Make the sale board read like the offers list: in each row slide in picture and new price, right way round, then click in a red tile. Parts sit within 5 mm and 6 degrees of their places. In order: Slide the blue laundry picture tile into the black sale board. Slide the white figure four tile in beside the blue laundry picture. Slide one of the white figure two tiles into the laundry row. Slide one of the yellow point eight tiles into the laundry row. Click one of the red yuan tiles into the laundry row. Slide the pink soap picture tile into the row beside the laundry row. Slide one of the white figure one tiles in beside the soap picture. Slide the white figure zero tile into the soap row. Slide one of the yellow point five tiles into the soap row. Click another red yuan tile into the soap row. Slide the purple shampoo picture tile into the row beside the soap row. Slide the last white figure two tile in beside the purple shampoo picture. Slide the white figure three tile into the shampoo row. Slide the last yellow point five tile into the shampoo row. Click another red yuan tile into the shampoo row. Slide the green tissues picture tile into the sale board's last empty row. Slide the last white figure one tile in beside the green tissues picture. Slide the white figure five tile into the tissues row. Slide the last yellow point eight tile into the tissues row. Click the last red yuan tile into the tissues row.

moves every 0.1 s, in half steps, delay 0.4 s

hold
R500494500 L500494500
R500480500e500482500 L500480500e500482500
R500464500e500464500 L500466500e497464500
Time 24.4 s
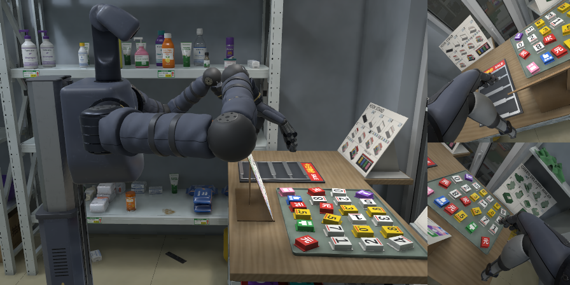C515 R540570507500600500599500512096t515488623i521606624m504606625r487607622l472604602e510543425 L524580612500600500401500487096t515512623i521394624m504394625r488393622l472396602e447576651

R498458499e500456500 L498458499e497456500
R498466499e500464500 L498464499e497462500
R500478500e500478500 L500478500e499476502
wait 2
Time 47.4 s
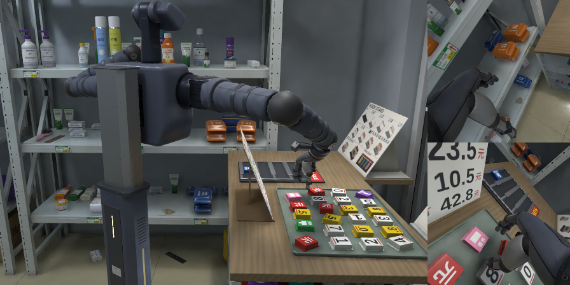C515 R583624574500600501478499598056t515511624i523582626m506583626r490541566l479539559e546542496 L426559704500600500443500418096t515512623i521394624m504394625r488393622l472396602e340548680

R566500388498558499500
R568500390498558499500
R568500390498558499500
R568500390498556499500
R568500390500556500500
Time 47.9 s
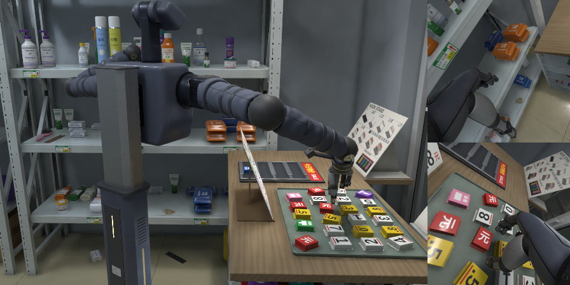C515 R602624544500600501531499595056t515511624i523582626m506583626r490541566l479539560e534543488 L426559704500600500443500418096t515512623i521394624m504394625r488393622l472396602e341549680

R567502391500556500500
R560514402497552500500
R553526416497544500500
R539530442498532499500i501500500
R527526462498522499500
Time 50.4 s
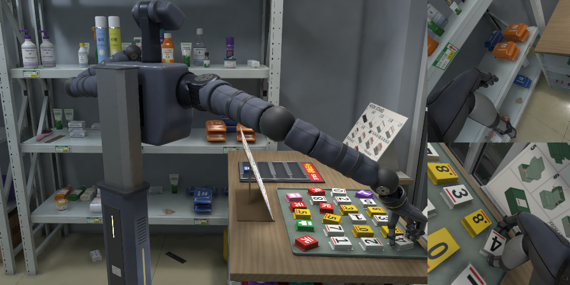C515 R634635494500600500594500534048t515516624i524579626m506579626r490541566l479539560e542551495 L426559704500600500443500418096t515512623i521394624m504394625r488393622l472396602e341548680

R490454536500482500500t503530492i498489497m500489496r500500497l501500497
R484464568500470500500i498487497l501501497
R476480596500458500500t502528492i498484497m500486496r500500497l501501497
R471490614502448501500r500500497
R466494623502440501500l500500498
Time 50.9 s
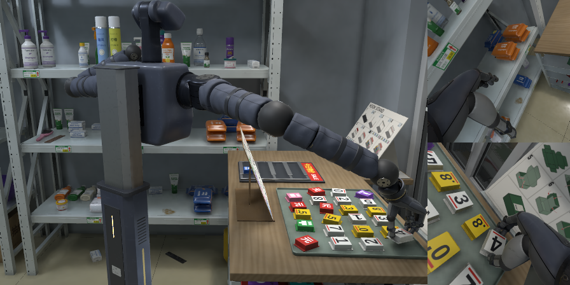C515 R633628496500600500593500538043t515519624i524577625m506577625r490540565l479539558e541548493 L426559704500600500443500418096t515512623i521394624m504394625r488393622l472396602e341548680

R462496628500438500500r500500497l500500498
R461498629500440500500
R456498625502440501500r500501497l500501498
R452500622502440501500
R448500619502440501500
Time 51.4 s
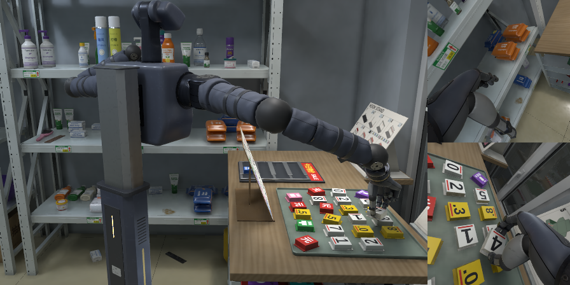C515 R625624524500600500567500575042t515520624i523577625m507577625r491540561l479540554e539545492 L426559704500600500443500418096t515512623i521394624m504394625r488393622l472396602e341548680

R444500615502438501500r499501499l500501499
R438498613502438501500
R433498609500440500500
R429500605500440500500r500501499
R424500601502440501500
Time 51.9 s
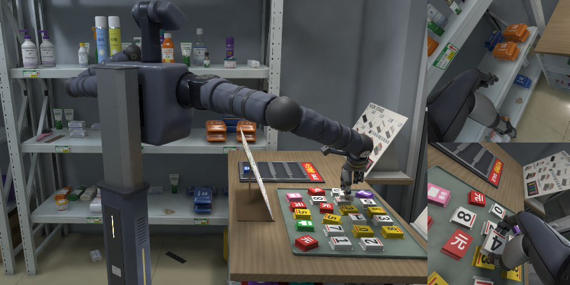C515 R612624557500600500516500599042t515520624i523577625m507577625r491541558l479541552e547545497 L426559704500600500443500418096t515512623i521394624m504394625r488393622l472396602e341548680

R418500599502440501500
R414500595500440500500
R408500592500440500500
R405498590502440501500
R402498587502440501500
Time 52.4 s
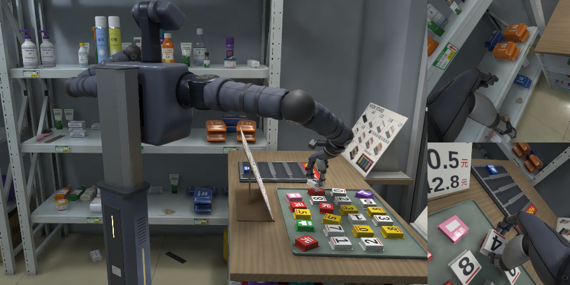C515 R593624585500600500460500592042t515520624i523577625m507577625r490542556l478542551e558543509 L426559704500600500443500418096t515512623i521394624m504394625r488393622l472396602e341548680

R399498585500440500500
R394500581500440500500
R394500581502442501500e531496618
R402506572499446502500e521494620
R416512562500454500500e510500611
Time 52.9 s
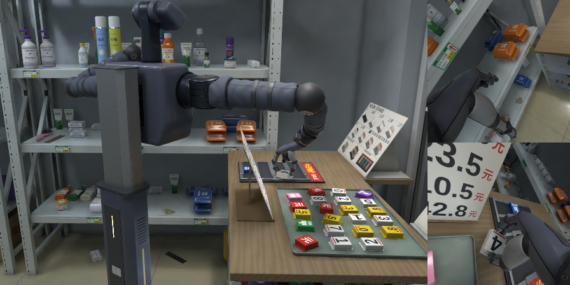C515 R567624609500600500417500555042t515520624i523577625m507577625r490542556l478542551e570540529 L426559704500600500443500418096t515512623i521394624m504394625r488393622l472396602e341548680

R437516543502466501500e502508584
R460512526502478501500
R481506510
R495502503500498500500
hold
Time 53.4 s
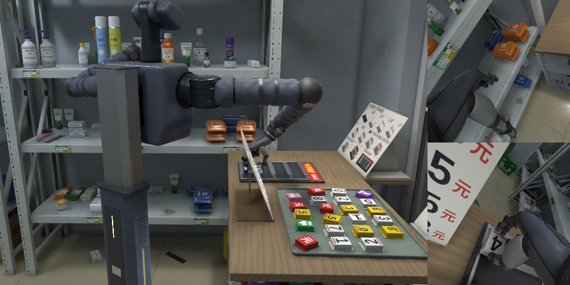C515 R541626628500600500400500509042t515520624i523577625m507577625r490542556l478542551e577539560 L426559704500600500443500418096t515512623i521394624m504394625r488393622l472396602e341548680

hold
R503516500498500493500
R501530498498500487500
R498528499498500490500
R496518499
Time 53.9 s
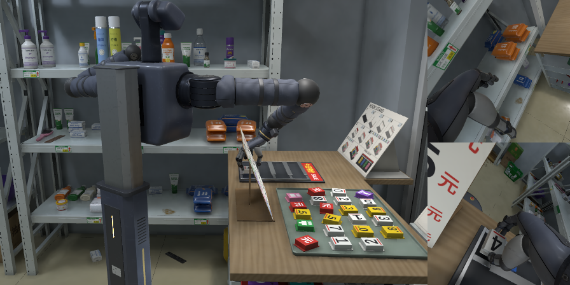C515 R537627631500600500400500502042t515520624i523577625m507577625r490542556l478542551e576540567 L426559704500600500443500418096t515512623i521394624m504394625r488393622l472396602e341549680

R500512500500500506500
R503508500501500511500
R505504504501500508500
R503502508
R501500508
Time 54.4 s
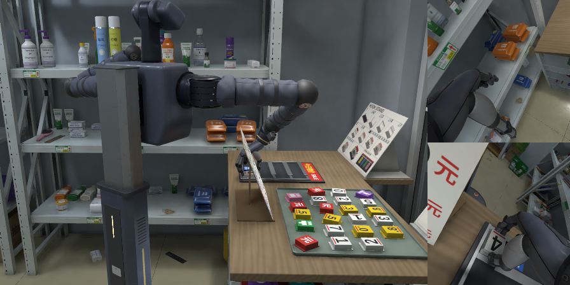C515 R537633630506600498400506502042t515520624i523577625m507577625r490542556l478542551e576542570 L426559704500600500443500418096t515512623i521394624m504394625r488393622l472396602e341549680

hold
hold
Rt503528492i499485497m499486497r500501499
R500500503
R501500517
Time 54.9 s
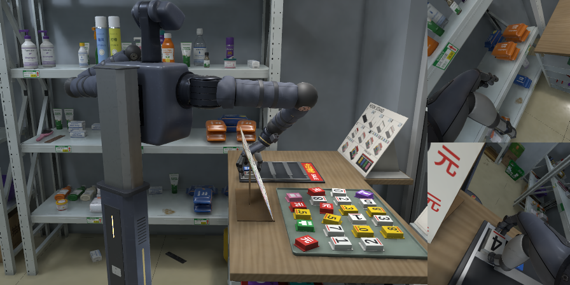C515 R538633632501600499400501502042t515520624i523577625m507577625r490542556l478542551e576544571 L426559704500600500443500418096t515512623i521394624m504394625r488393622l472396602e341549680

R503498537e496498533
R503498555e491500553
R504500564e489506556
R503500555e488506548
R501498535
R501498517
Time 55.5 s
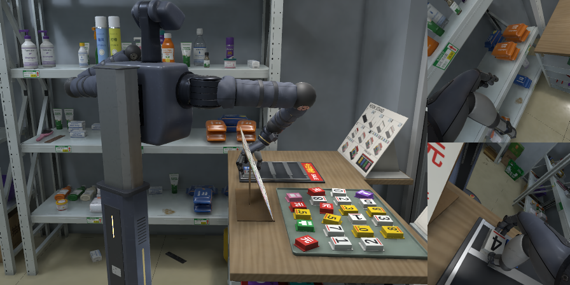C515 R538633637500600498400501502042t515520624i524577625m506577625r490543556l478542551e575544574 L426559704500600500443500418096t515512623i521394624m504394625r488393622l472396602e341549680

hold
hold
hold
R500496500t502521495i499488498m499489497
R501490498500502500500t501507499i500496500m500496500
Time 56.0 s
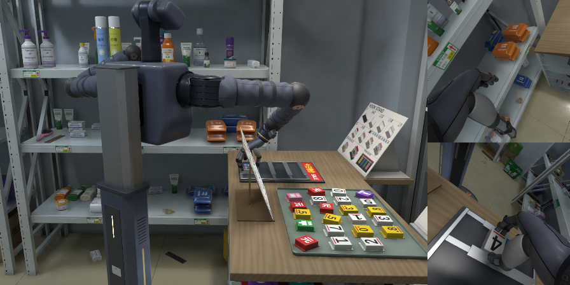C515 R538633647500600498400500502042t516520624i524577625m506577625r490543556l478542551e573545585 L426559704500600500443500418096t515512623i521394624m504394625r488393622l472396602e341549680

R505474497500504500500t500499500i500501500m500501500
R511456491500510500500t500498500i500502500m500502500
R524458475500528500500t500494500i500504500m500503499r500500501
R535474462500544500500t500491500i500506500m500505500r500497503l500499504
R550486448500556500500t500493500i500503500r500498506l500499503e513480401
R558492441500564500500r500499504l501498506e507482387
